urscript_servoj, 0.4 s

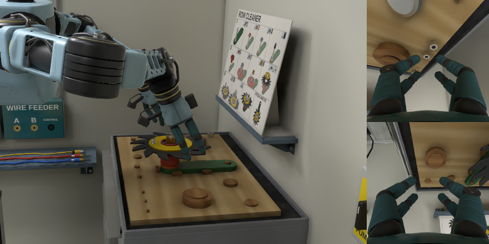R joints 92 63 -102 131 60 -73 -16, 449 -198 179, 42 1 -91, 0 100 1, 42, tips 19 -29 131, 19 29 131, -19 28 131, -19 -29 131. L joints 68 73 -93 125 41 -71 -1, 454 310 98, 43 20 -88, -42 91 0, 28, tips 19 22 131, 19 -22 131, -19 -22 131, -19 22 131. Torso joints 898. Base. Camera 217 -1198 563, 19 93 -30, 98 -19 4
servoj([1.6008, 1.1020, -1.7772, 2.2930, 1.0405, -1.2772, -0.2737]) # right
rq_move(159) # right
set_thumb([0.019, -0.029, 0.131]) # right
set_index([0.019, 0.029, 0.131]) # right
set_middle([-0.019, 0.028, 0.131]) # right
set_ring([-0.019, -0.029, 0.131]) # right
servoj([1.1889, 1.2722, -1.6304, 2.1809, 0.7084, -1.2380, -0.0211]) # left
rq_move(192) # left
set_thumb([0.019, 0.022, 0.131]) # left
set_index([0.019, -0.022, 0.131]) # left
set_middle([-0.019, -0.022, 0.131]) # left
set_ring([-0.019, 0.022, 0.131]) # left
set_torso([0.898])
set_base([0.000, 0.000, 0.0000])

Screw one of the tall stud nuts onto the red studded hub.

servoj([1.6007, 1.1087, -1.7795, 2.3018, 1.0324, -1.2813, -0.2754]) # right
rq_move(161) # right
set_thumb([0.019, -0.028, 0.131]) # right
set_index([0.019, 0.029, 0.130]) # right
set_middle([-0.019, 0.029, 0.131]) # right
servoj([1.1690, 1.2749, -1.6439, 2.1397, 0.6430, -1.2265, 0.0436]) # left
set_ring([-0.019, 0.022, 0.132]) # left
set_base([0.000, 0.000, -0.0001])
